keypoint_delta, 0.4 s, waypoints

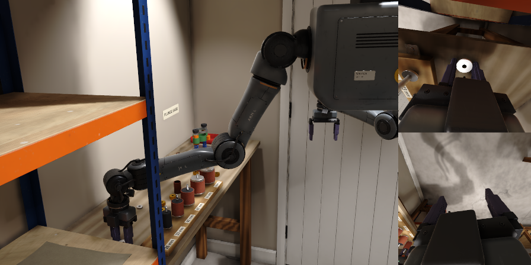R 533 487 1556, 0 100 0, 99 0 -13, 94. L -270 655 1039, 0 100 0, -91 0 42, 38. Base. Camera 668, -1 27 96, 100 4 0

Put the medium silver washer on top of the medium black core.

L500476501509500496492500503 B500500500
